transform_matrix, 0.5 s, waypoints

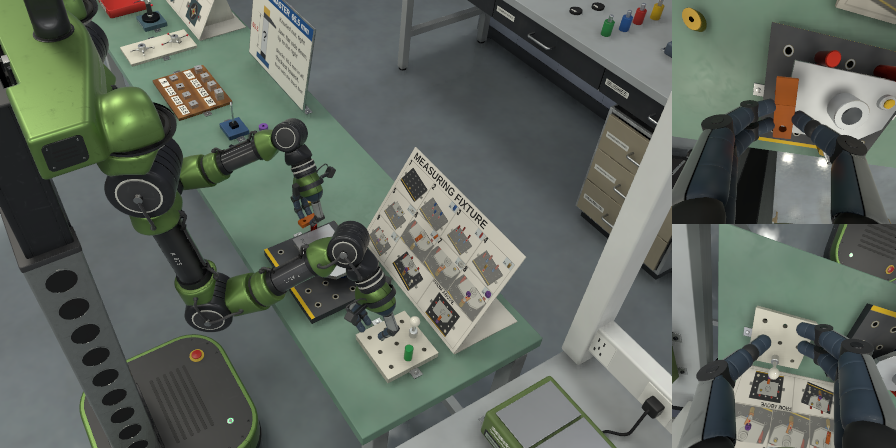R 423 -463 150, 0 0 -100, -36 93 0, 28, tips 0 -23 146, 12 22 146, -12 22 147. L 481 -67 113, 0 1 -100, 10 -100 -1, 17, tips 0 17 144, 12 -17 147, -12 -17 146. Base. Camera -77 -1159 1367, 35 60 -72, 86 -50 0
right matrix: -0.933 -0.361 0.002 0.423 -0.361 0.933 0.003 -0.463 -0.003 0.002 -1.000 0.150; gripper: 0.028; thumb: 0.000 -0.023 0.146; index: 0.012 0.022 0.146; middle: -0.012 0.022 0.147
left matrix: 0.995 0.099 0.003 0.481 0.099 -0.995 0.006 -0.067 0.003 -0.005 -1.000 0.113; gripper: 0.017; thumb: 0.000 0.017 0.144; index: 0.012 -0.017 0.147; middle: -0.012 -0.017 0.146
base: 0.000 0.000 0.000

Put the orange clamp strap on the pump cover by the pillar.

right matrix: -0.933 -0.361 0.002 0.423 -0.361 0.933 0.002 -0.463 -0.003 0.001 -1.000 0.150
left matrix: 0.999 0.043 -0.004 0.412 0.043 -0.999 0.000 -0.159 -0.004 0.000 -1.000 0.113; gripper: 0.002; thumb: 0.000 0.004 0.139; index: 0.012 -0.005 0.143; middle: -0.012 -0.005 0.142
